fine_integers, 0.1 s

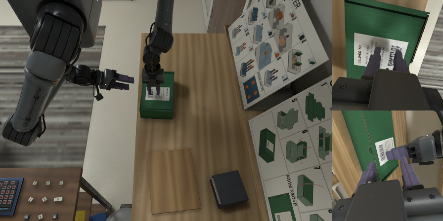R 166 -58 929, 88 13 -47, 47 -2 88, 50. L 280 -70 884, 2 -17 -98, -100 5 -3, 29. Base. Camera 316 -733 1831, 2 51 -86, 100 -1 1
16634,-5815,92940,15425,16386,10698,4964,28029,-6999,88418,20826,-22013,2117,2860,0,0,0

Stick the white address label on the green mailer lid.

16633,-5838,92899,15418,16355,10719,4964,27824,-6914,87018,20804,-22034,2102,2860,-17,-16,-1
